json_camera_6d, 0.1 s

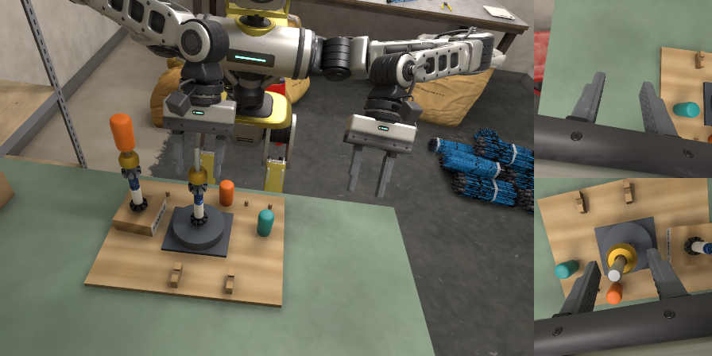R -121 -17 595, -13 90 43, -99 -11 -7, 54. L 178 18 607, -21 98 7, -98 -21 4, 40. Base. Camera 607, 12 -71 -70
{"right": {"position": [-0.121, -0.017, 0.595], "rotation": [0.017, 0.433, -0.901, -0.992, -0.106, -0.070], "gripper": 0.054}, "left": {"position": [0.178, 0.018, 0.607], "rotation": [-0.053, 0.065, -0.996, -0.977, -0.209, 0.039], "gripper": 0.040}, "base": [0.000, 0.000, 0.000]}

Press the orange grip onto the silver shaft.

{"right": {"position": [-0.114, -0.037, 0.625], "rotation": [0.035, 0.406, -0.913, -0.993, -0.091, -0.079], "gripper": 0.054}, "left": {"position": [0.177, 0.017, 0.607], "rotation": [-0.053, 0.064, -0.997, -0.977, -0.209, 0.039], "gripper": 0.040}, "base": [0.000, 0.000, 0.000]}
